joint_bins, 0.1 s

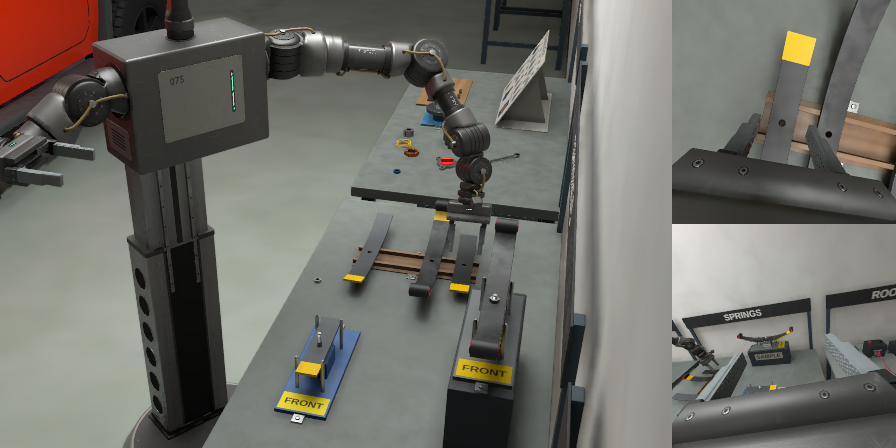R joints 10 59 54 125 -72 21 -93, 434 -428 575, 75 66 -7, 66 -75 6, 110. L joints 79 67 -124 78 -30 16 -124, 477 543 72, 22 -27 -94, -78 -62 0, 63. Torso joints 922. Camera 1709 -863 1169, -69 54 -49, 62 78 0

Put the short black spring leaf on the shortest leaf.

128 128 128 128 128 128 128 255 121 124 129 122 134 130 128 147 128
